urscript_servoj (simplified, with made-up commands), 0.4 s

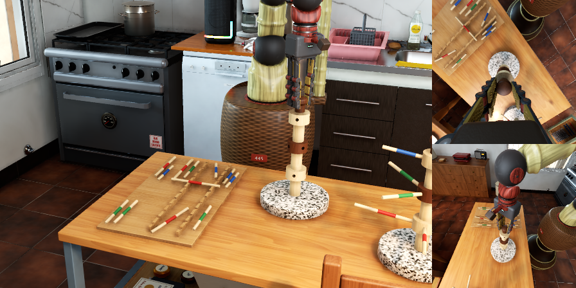R joints -16 10 23 77 0 69 150, 612 173 327, 0 0 -100, -72 70 0, 35. Torso joints 180. Base. Camera 2093 287 795, -90 -21 -38, -23 97 0
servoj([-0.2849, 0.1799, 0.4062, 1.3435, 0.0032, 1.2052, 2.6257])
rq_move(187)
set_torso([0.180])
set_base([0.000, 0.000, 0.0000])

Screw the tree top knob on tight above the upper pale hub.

servoj([-0.2835, 0.1787, 0.4049, 1.3442, 0.0022, 1.2078, 2.8290])
rq_move(166)
set_base([0.000, 0.000, 0.0005])
